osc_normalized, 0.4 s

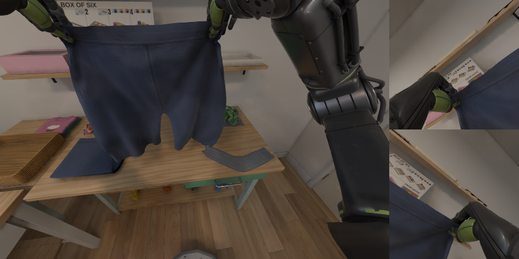R 494 -102 1427, 72 1 -70, 70 -1 72, 0, tips 15 40 125, 22 51 126, 5 51 126, -12 47 122, -28 49 109. L 491 223 1427, 72 1 -69, -69 0 -72, 0, tips 15 -39 125, 21 -53 126, 4 -50 125, -13 -47 122, -27 -49 109. Base. Head -7 40. Camera 104 -11 1447, 76 -9 -64, -12 -99 0

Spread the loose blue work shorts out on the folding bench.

[0.022, 0.012, -0.003, 0.000, 0.000, 0.000, 1.00, 0.000, 0.000, 0.000, 0.000, 0.000, 0.000, 0.000, 0.000, 0.000, 0.000, 0.000, 0.000, 0.000, 0.000, 0.000, 0.021, 0.011, -0.007, 0.000, 0.000, 0.000, 1.00, 0.000, 0.000, 0.000, 0.000, 0.000, 0.000, 0.000, 0.000, 0.000, 0.000, 0.000, 0.000, 0.000, 0.000, 0.000, 0.000, -0.001, 0.000, 0.004, 0.008]
